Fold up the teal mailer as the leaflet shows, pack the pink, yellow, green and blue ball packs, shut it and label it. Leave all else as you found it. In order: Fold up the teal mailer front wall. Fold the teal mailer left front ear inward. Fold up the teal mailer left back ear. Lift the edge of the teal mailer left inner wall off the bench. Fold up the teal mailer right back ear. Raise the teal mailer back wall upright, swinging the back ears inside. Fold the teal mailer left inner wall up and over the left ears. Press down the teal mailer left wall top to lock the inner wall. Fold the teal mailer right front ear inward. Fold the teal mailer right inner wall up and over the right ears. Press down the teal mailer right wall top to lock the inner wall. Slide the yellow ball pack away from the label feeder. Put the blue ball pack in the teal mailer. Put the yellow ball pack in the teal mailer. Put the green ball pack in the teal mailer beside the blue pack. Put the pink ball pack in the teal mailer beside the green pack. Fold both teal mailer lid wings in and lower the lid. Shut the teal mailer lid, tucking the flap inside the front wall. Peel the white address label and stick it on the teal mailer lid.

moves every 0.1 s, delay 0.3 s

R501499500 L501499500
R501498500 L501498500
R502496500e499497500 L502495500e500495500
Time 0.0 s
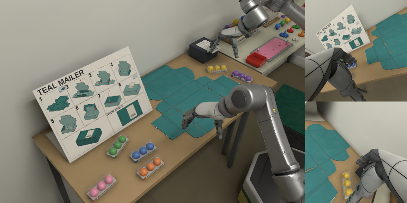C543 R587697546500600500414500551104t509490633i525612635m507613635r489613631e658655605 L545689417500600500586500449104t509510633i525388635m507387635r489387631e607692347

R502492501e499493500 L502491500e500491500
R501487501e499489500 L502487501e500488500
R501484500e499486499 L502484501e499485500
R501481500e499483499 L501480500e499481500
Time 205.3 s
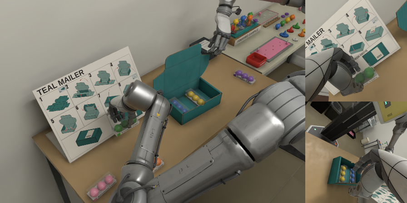C543 R568677525458591494514500401044t514520634i525581636m507582635r488581631e659619517 L476697436499600499563500422031t514474634i525427635m507427635r488427631e490658328

L515498510500518499500
L515497509500518499500
L516497509500518500500
L516498509500518500500
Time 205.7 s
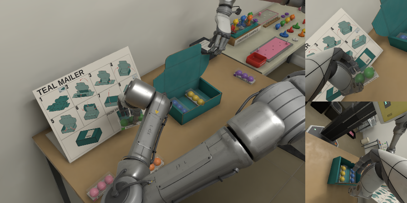C543 R568677525458591494514500401044t514520634i525581636m507582635r488581631e660619517 L483697440499600499538500408031t514474634i525427635m507427635r488427631e487654328

L515498509500518499500
L515497509501518499500
L515497509501518499500
L515498510500518500500
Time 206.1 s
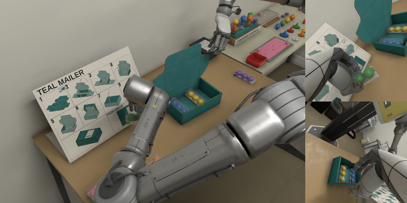C543 R568677525458591494514500401044t514520634i525581636m507582635r488581631e660619517 L489696444498600499511499401031t514474634i525427635m507427635r488427631e484650332

L515497510500518500500
L515497510500518499500
L515497509500518499500
L516497510500518500500
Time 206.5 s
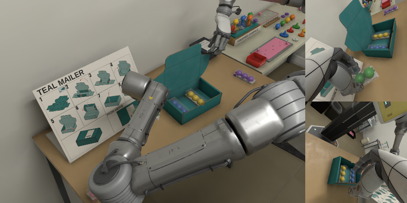C543 R568677525458591494514500401044t514520634i525581636m507582635r488581631e660619517 L495696449499600500483499401031t514474634i525427635m507427635r488427631e481645337

L522499517500518500500
L527500524500518500500
L531501529500518500500
L533502531499518500500
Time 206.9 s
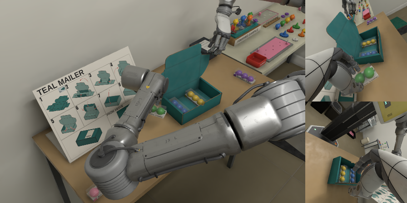C543 R568677525458591494514500401044t514520634i525581636m507582635r488581631e660619517 L502695454499600500457500410031t514474634i525427635m507427635r488427631e478642345

L534501532500518500500
L535501532500517500500
L536503530500513500500
L537504529500508500500
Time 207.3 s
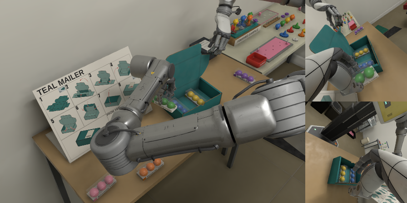C543 R568677525458591494514500401044t514520634i525581636m507582635r488581631e660619517 L515696466499600499433499426031t514474634i525427635m507427635r488427631e479645363

L539506528501504500500
L537506525
L523503515
hold
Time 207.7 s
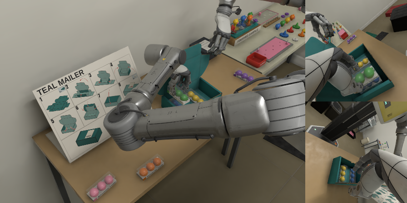C543 R568677525458591494514500401044t514520634i525581636m507582635r488581631e660619517 L532698482499600499419499441031t514474634i525427635m507427635r488427631e487649388

hold
L499500498
L500502499
L500514499
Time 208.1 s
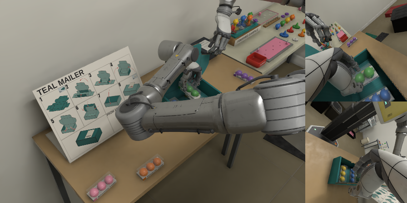C543 R568677525458591494514500401044t514520634i525581636m507582635r488581631e660619517 L541700487499600499419499442031t514474634i525427635m507427635r488427631e490651392

L499528499
L499534499500501500500
L500531500
L506519503
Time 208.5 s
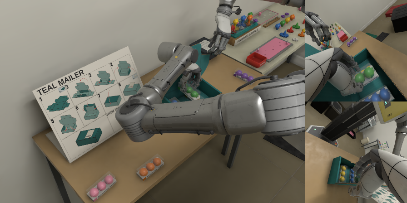C543 R568677525458591494514500401044t514520634i525581636m507582635r488581631e660619517 L540702487499600500419499442031t514474634i525427635m507427635r488427631e491652392

L512506507
L516499510
L516498511
L517499510
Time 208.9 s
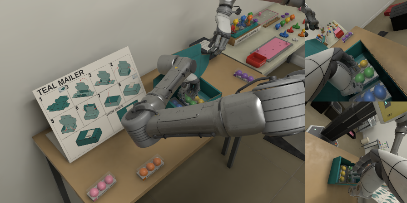C543 R568677525458591494514500401044t514520634i525581636m507582635r488581631e660619517 L541715488499600499418499442031t514474634i525427635m507427635r488427631e495658392

L513499508
L500499498
L485498488
L478498483
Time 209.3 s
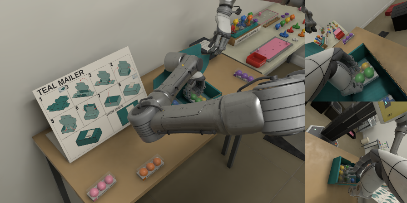C543 R568677525458591494514500401044t514520634i525581636m507582635r488581631e660619517 L549716494499600499418499442031t514474634i525427635m507427635r488427631e500659399

L479500483
L488504490
L496508496
L500510499
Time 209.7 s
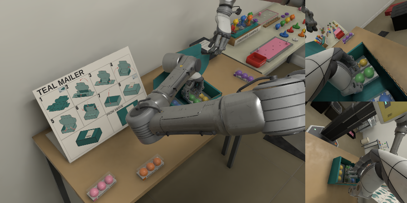C543 R568677525458591494514500401044t514520634i525581636m507582635r488581631e660619517 L544715490499600500418499442031t514474634i525427635m507427635r488427631e496658394

L501509499t501491498i499506498r501501500
L501505499t500497500i500502500m500501500r501500500
Lt500501500i500499500m500499500r500499500
hold
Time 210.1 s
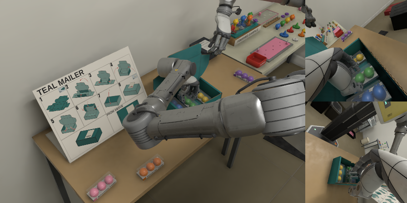C543 R568677525458591494514500401044t514520634i525581636m507582635r488581631e660619517 L540719488499600500418499442031t514474634i525427635m507427635r488427631e495659392

Li500499500m500499500r499499500
L500499499t500501500i500499500m500499500r500499500
Lt500502500i500498500m500497500r500497500
Lm500498500
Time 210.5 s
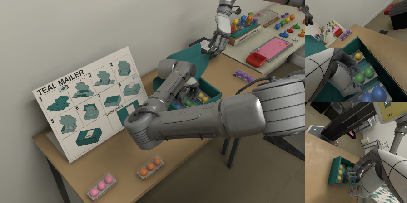C543 R568677525458591494514500401044t514520634i525581636m507582635r488581631e660619517 L540720488499600500418499442035t514476634i525425636m507425635r488425631e496660392

Li500498500r500498500
Li500498500
Lt500499500r500499500
Lm500499500
L500497499
L500488499t500499500
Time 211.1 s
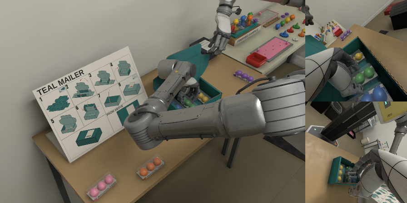C543 R568677525458591494514500401044t514520634i525581636m507582635r488581631e660619517 L540720488499600500418499442039t514478634i525422636m507423635r489422631e496660392

L501477499
L501468499
L500464498t500501500i500499500m500499500r500498500
L498466493500499500500t499505500i500495500m500495500r500495500
L497472486500497499500i500494500m500494500r500495500
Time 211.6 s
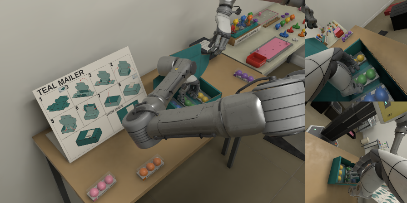C543 R568677525458591494514500401044t514520634i525581636m507582635r488581631e660619517 L540715488499600500418499442038t514477634i525422636m507422635r489422631e494658392

L493483475499495499500t499504500m500496500
L489492466499493500500
L487496463500492500500
L488496462500492500500
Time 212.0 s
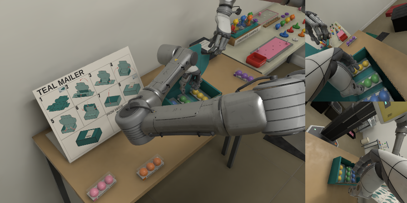C543 R568677525458591494514500401044t514520634i525581636m507582635r488581631e660619517 L539700484499600500420500440048t513481634i525417636m507417635r489417631e488652386

L488496463500493500500
L488496463499493500500
L489496463499492500500
L489496463500492500500
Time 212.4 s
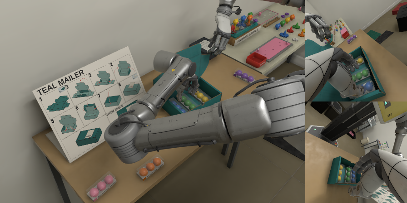C543 R568677525458591494514500401044t514520634i525581636m507582635r488581631e660619517 L534698470499600500427499432050t513482634i525416636m507416635r489416631e484652372

L488497463500493500500
L488496463499493500500
L489496463499492500500
L488496463500492500500
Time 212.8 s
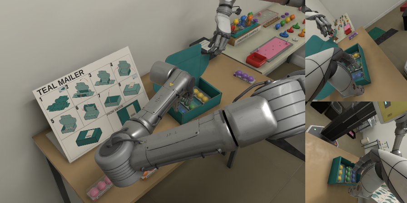C543 R568677525458591494514500401044t514520634i525581636m507582635r488581631e660619517 L529697453499600500436499423050t513482634i525416636m507416635r489416631e481650353

L488496465500492500500
L486497467500491500500
L483500474499489500500
L479502480499487500500
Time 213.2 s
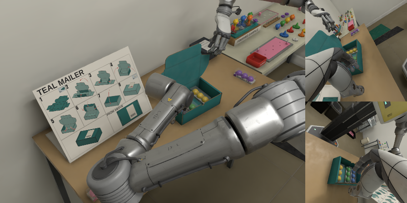C543 R568677525458591494514500401044t514520634i525581636m507582635r488581631e660619517 L523695437499600500445500416050t513482634i525416636m507416635r489416631e480643334

L478503484500486500500
L478503484500486500500
L478503483500486501500
L477502483500486501500
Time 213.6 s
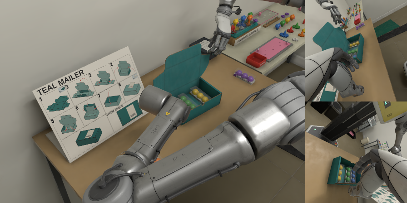C543 R568677525458591494514500401044t514520634i525581636m507582635r488581631e659619517 L515695425499600500460500408050t513482634i525416636m507416635r489416631e482636318

L478502483500486500500
L478503483500486500500
L478503483500486501500
L477502483500485501500
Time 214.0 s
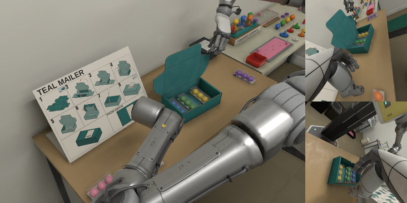C543 R568677525458591494514500401044t514520634i525581636m507582635r488581631e659619517 L505696418500600500481500402050t513482634i525416636m507416635r489416631e486631308

L478502483500485501500
L478502483500486501500
L478503483500486501500
L478503483499486501500
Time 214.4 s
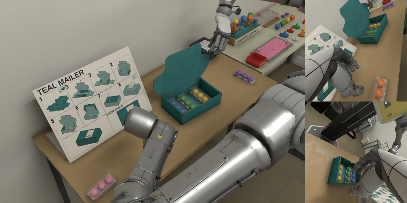C543 R568677525458591494514500401044t514520634i525581636m507582635r488581631e659619517 L494698411500600500503500400050t513482634i525416636m507416635r489416631e491629299

L478502483499486501500
L478502484500486501500
L478502484500486500500
L479502484500487500500
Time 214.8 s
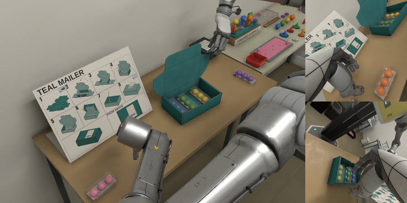C543 R568677525458591494514500401044t514520634i525581636m507582635r488581631e659619517 L484699403500600500525500403050t513482634i525416636m507416635r489416631e496629293

L488501490500492501500
L497499497500497501500
hold
L502499500
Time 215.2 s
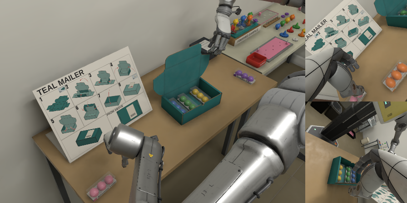C543 R568677525458591494514500401044t514520634i525581636m507582635r488581631e659619517 L473700396500600500545500411050t513482634i525416636m507416635r489416631e500631288

hold
hold
L503499500
hold
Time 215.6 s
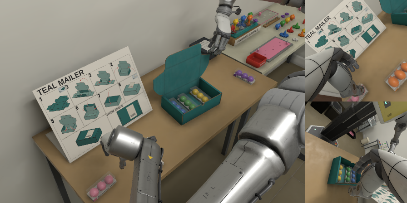C543 R568677525458591494514500401044t514520634i525581636m507582635r488581631e659619517 L472701396500600500547500412050t513482634i525416636m507416635r489416631e501632288

hold
hold
L492500492500494500500
L481501485500488500500
L477502483500486501500
